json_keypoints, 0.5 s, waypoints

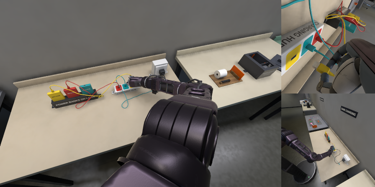R 413 -551 100, 70 -61 -37, 63 77 -9, 4, tips 16 26 90, 15 49 91, 6 38 52, -8 36 47, -19 36 43. Base. Head -61 53. Camera 85 -69 718, 29 -53 -80, -88 -48 0
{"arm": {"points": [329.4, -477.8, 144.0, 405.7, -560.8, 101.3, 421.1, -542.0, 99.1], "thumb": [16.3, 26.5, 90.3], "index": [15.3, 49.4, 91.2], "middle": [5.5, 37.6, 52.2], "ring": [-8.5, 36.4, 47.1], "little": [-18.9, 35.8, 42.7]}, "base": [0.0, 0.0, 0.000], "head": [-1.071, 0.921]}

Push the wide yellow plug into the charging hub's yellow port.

{"arm": {"points": [336.2, -484.1, 130.3, 413.7, -565.6, 87.1, 426.3, -550.2, 85.3], "thumb": [16.4, 38.8, 83.8], "index": [17.2, 38.4, 84.4], "ring": [-8.6, 36.4, 47.2], "little": [-18.6, 35.8, 42.7]}, "base": [0.2, 0.1, 0.000], "head": [-1.068, 0.921]}
